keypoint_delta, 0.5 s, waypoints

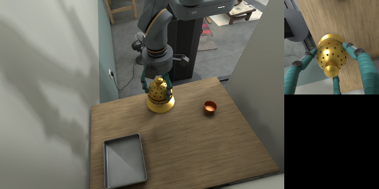R 4 502 382, 0 100 0, 57 0 -83, 94. Base. Camera 597, -11 81 58, 99 14 0

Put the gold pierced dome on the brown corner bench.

R498499500463501393541498610
